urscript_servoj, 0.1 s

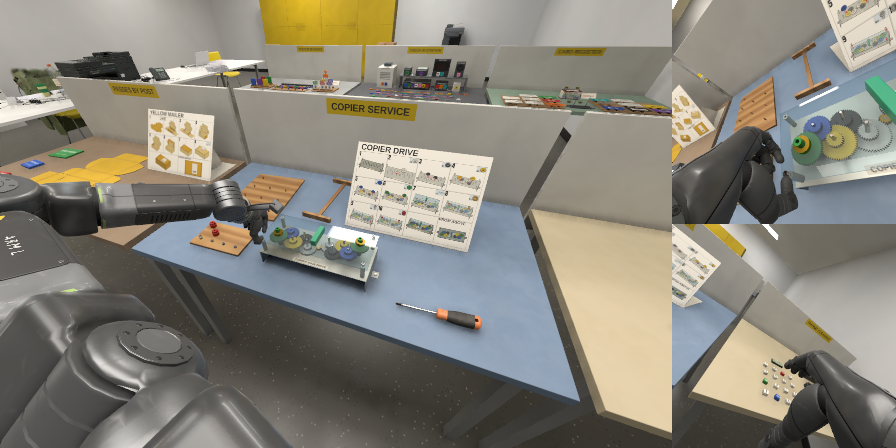R joints -31 63 45 131 57 -52 22, 405 -411 223, 42 2 -91, 91 5 42, 96, tips 15 -12 123, 21 106 124, 4 106 125, -13 107 122, -28 104 102. L joints 35 100 -54 108 56 -48 65, 374 564 99, -4 0 -100, -82 -58 3, 10, tips 17 -29 107, 18 -65 108, 6 -43 74, -10 -40 66, -21 -39 59. Torso joints 295. Base. Head 37 38. Camera 77 53 596, 61 47 -64, 60 -80 -2
servoj([-0.5390, 1.0978, 0.7811, 2.2868, 0.9925, -0.9089, 0.3883]) # right
rq_move(0) # right
set_thumb([0.015, -0.012, 0.123]) # right
set_index([0.021, 0.106, 0.124]) # right
set_middle([0.004, 0.106, 0.125]) # right
set_ring([-0.013, 0.107, 0.122]) # right
set_little([-0.028, 0.104, 0.102]) # right
servoj([0.6028, 1.7373, -0.9398, 1.8839, 0.9815, -0.8401, 1.1392]) # left
rq_move(229) # left
set_thumb([0.017, -0.029, 0.107]) # left
set_index([0.018, -0.065, 0.108]) # left
set_middle([0.006, -0.043, 0.074]) # left
set_ring([-0.010, -0.040, 0.066]) # left
set_little([-0.021, -0.039, 0.059]) # left
set_torso([0.295])
set_base([0.000, 0.000, 0.0000])
set_head([0.6450, 0.6621])

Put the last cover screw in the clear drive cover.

servoj([0.6100, 1.7479, -0.9267, 1.8901, 1.0031, -0.8529, 1.1233]) # left
rq_move(226) # left
set_thumb([0.017, -0.028, 0.106]) # left
set_middle([0.007, -0.043, 0.074]) # left
set_base([0.000, 0.000, -0.0002])
